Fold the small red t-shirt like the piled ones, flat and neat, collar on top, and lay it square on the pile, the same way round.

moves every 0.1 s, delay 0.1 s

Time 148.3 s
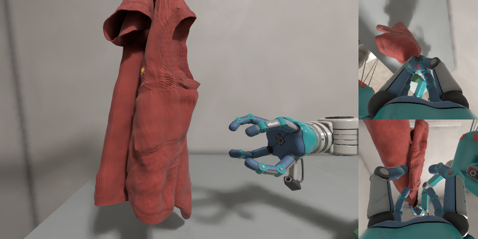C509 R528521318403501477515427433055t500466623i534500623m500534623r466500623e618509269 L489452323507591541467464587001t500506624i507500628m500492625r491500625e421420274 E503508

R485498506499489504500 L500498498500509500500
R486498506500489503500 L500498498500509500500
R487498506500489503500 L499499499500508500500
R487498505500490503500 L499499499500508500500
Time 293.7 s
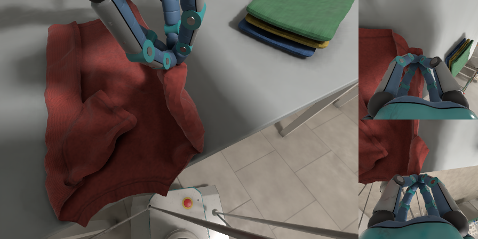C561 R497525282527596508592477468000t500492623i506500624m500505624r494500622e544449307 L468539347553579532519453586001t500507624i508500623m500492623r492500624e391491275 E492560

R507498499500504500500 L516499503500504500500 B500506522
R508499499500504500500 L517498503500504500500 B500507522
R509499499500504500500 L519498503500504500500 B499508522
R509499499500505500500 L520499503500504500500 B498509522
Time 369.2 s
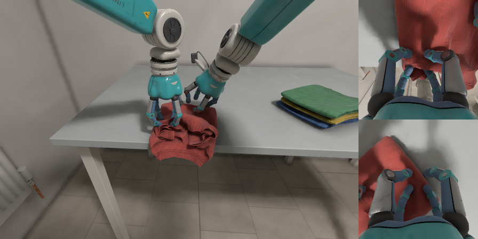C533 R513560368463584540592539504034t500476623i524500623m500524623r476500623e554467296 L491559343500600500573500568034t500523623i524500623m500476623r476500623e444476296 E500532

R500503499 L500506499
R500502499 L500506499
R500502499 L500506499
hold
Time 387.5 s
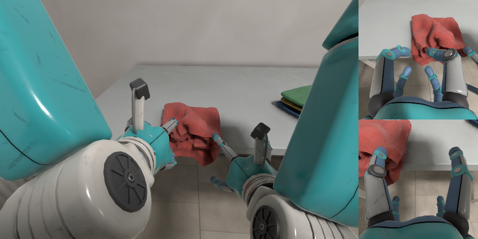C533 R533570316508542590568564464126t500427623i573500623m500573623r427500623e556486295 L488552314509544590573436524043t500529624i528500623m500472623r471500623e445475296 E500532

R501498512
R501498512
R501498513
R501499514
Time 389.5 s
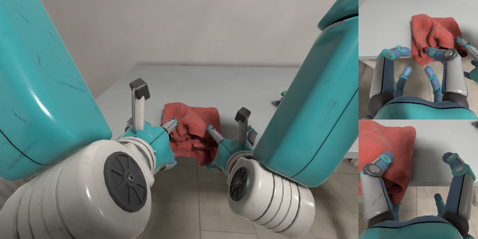C533 R529569326508543590568564463111t500438623i562500623m500562624r438500623e556483295 L488552314509544590573436524043t500529624i528500623m500472623r471500623e445475296 E500532

R498498499499500500500i496500500r505500500
R498498499i495500500m500496500r505500500
R498498499t500505500i496500500m500496500r505500500e497497500
R498498499t500501500i495500500m500496500r505500500e497497500
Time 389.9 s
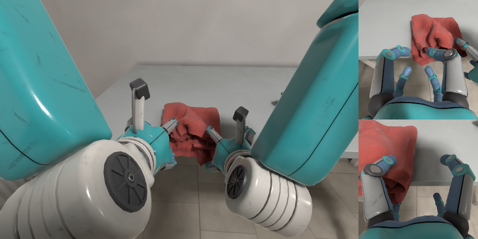C533 R528569326508544589568563463101t500443623i557500623m500558623r443500623e556483295 L488552314509544590573436524043t500529624i528500623m500472623r471500623e445475296 E500532

R498497499t500505500i495500500m500496500r505500500e499499500
R498498499t500506500i495500500m500496500r505500500e499499500
R498498499499500501500i495500500m500492500r505500500
R497498499t500506500i495500500m500496500r505500500
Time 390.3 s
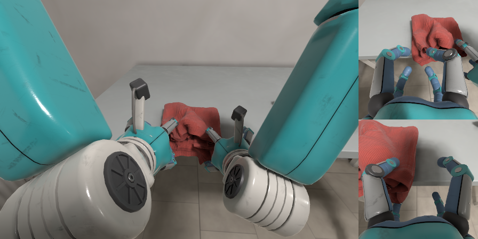C533 R528568326508544589568563463092t500449623i552500623m500554623r448500623e555482295 L488552314509544590573436524043t500529624i528500623m500472623r471500623e445475296 E500532

Ri495500500m500496500r505500500
R498499499t500506500i495500500m500495500r505500500
R497498499t500503500i495500500r505500500
R497498498t500504500i495500500m500495500r505500500
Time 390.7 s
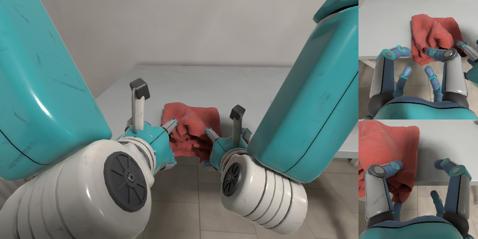C533 R526568326508545589567563462078t500456623i546500623m500547623r455500623e555482295 L488552314509544590573436524043t500529624i528500623m500472623r471500623e445475296 E500532

R498498499t500505500i495500500m500495500r505500500
R498498499499500500500i495500500m500495500r505500500
R498498499t500505500i495500500m500495500r505500500
R498498499t500505500i495500500m500495500r505500500
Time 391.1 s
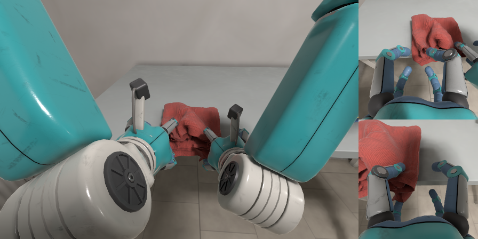C533 R525568326508546589567563462067t500461623i540500623m500541623r460500623e554482295 L488552314509544590573436524043t500529624i528500623m500472623r471500623e445475296 E500532

R497498499t500505500i495500500m500495500r505500500
R497498499t500505500i495500500m500495500r505500500
R498498499t500505500i495500500m500495500r505500500
R498498499t500505500i495500500m500494500r505500500
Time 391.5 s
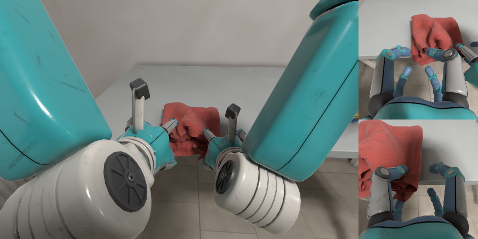C533 R524568326508546589567563461056t500467623i535500623m500536623r465500623e554481295 L488552314509544590573436524043t500529624i528500623m500472623r471500623e445475296 E500532

R498498499499500500500t500506500i495500500m500494500r505500500
R498498499i495500500m500494500r505500500
R498498499t500506500i495500500m500494500r505500500
R498498499i495500500m500494500r505500500
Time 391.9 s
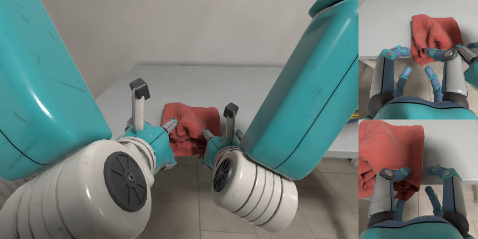C533 R523568325508547588567563461043t500473623i529500623m500529623r471500623e553481295 L488552314509544590573436524043t500529624i528500623m500472623r471500623e445475296 E500532

R498498499t500506500i495500500m500494500r505500500
R498498499i495500500m500494500r505500500
R497498499499500500500t500505500i495500500m500494500r506500500
Ri494500500m500495500r506500500
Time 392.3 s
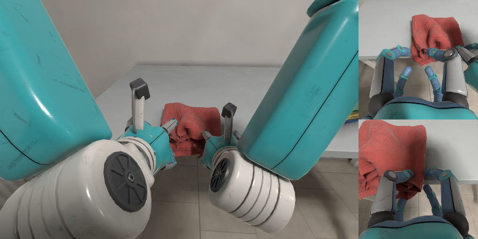C533 R523567325508547588567563461030t500479624i523500623m500522624r476500623e553481295 L488552314509544590573436524043t500529624i528500623m500472623r471500623e445475296 E500532

R498498499t500506500i494500500m500494500r506500500
R498498499t500506500i494500500m500494500r506500500
R498498499t500507499i494500499m500494499r506500499
R498498499t500507499i494500499m500493499r507500499
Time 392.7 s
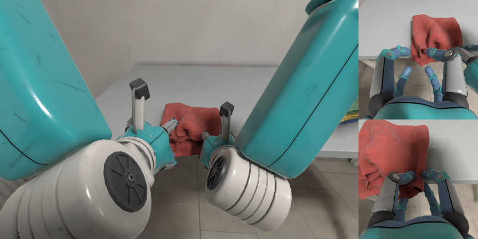C533 R521567325508548588567562460019t500484624i517500624m500516624r482500624e552481295 L488552314509544590573436524043t500529624i528500623m500472623r471500623e445475296 E500532

R498498499t500507499i494500500m500494500r506500500
R498498499499500500500t500507499m500494500r506500500
R498498499t500503499i495500500m500494499r507500499
Ri494500499m500492498r509500498
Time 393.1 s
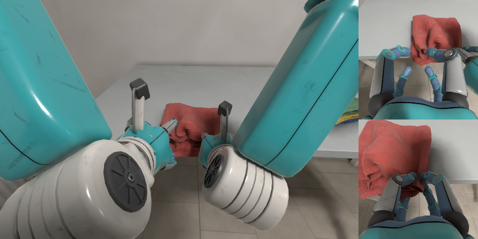C533 R521567325508548587567562460011t500487625i512500624m500512624r485500625e552481295 L488552314509544590573436524043t500529624i528500623m500472623r471500623e445475296 E500532

R499499499i493500499m500492499r505500498
Ri493500499m500491499r504500498
Ri491500499m500495498
Rt500513493i483500490m500481489r519500491
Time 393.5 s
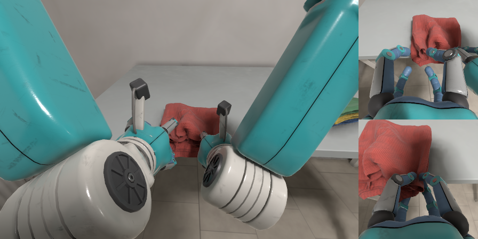C533 R520567325508548587567562460010t500486625i510500626m500510627r486500625e552480295 L488552314509544590573436524043t500529624i528500623m500472623r471500623e445475296 E500532

Rt500524486i469500476m500467475r533500478
Rt500531477i460500460m500458459r541500463
hold
Ri461500462
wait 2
R500499499
hold
L499499499t500507500i507500500m500493500r493500500
L497500498t500515500i516500500m500484500r485500500
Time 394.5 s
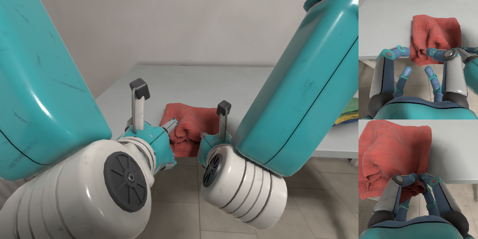C533 R520567325508548587567562460006t500489624i509500625m500509625r489500624e552480295 L488552314509544590573436524043t500529624i528500623m500472623r471500623e445475296 E500532

L496500498499500500500t500522500i523500500m500477500r478500500
L496500498t500525500i526500500m500474500r474500500
L496500498499500501500t500527499i527500499m500473499r472500499
L495501498t500522499i523500499m500477499r477500499
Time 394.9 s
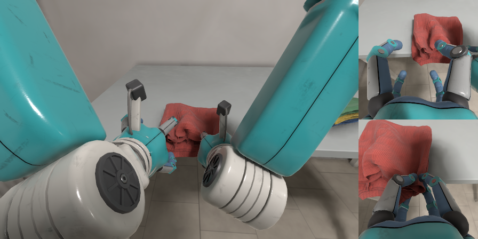C533 R520567325508548587567562460006t500489624i509500625m500509625r489500624e552480295 L486552314509544589573436525088t500551624i550500624m500450624r450500624e444475296 E500532

L496501499499500500500
L496502499
L496502499499500500500
L497502499498500500500
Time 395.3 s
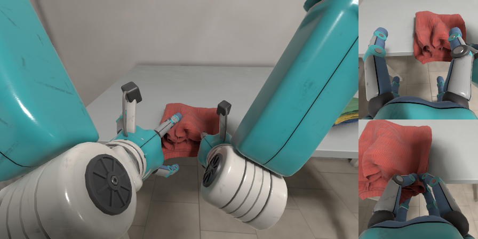C533 R520567325508548587567562460006t500489624i509500625m500509625r489500624e552480295 L485553314508546589573437525126t500573623i573500623m500427623r428500623e443475296 E500532

L497502499
L497502499
L497502499499500500500
L498502500
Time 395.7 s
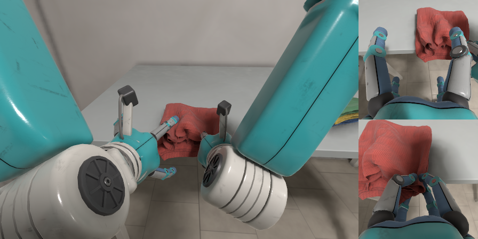C533 R520567325508548587567562460006t500489624i509500625m500509625r489500624e552480295 L483555314508547588573438527126t500573623i573500623m500427623r427500623e441476297 E500532

L498503500e502499500
L498503500499500500500e501500500
L499502499
L499503499499500501500
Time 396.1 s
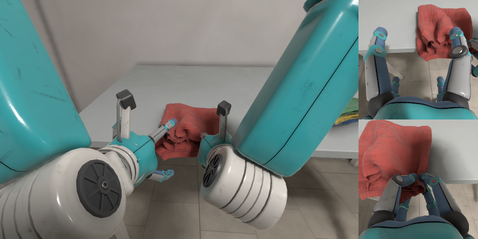C533 R520567325508548587567562460006t500489624i509500625m500509625r489500624e552481295 L482557314508548587573438527126t500573623i573500623m500427623r427500623e441476297 E500532

L499503499499500501500
L500504499499500500500
L500505500498500500500
L500506501
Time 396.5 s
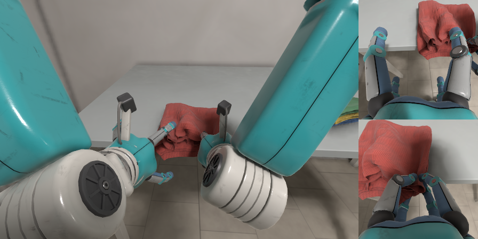C533 R520566325508548587567562460006t500489624i509500625m500509625r489500624e552480295 L482558314508550586574439529126t500573623i573500623m500427623r427500623e441477297 E500532

L500506501499500500500
L500507501498500500500
L500507501
L500507502499500500500
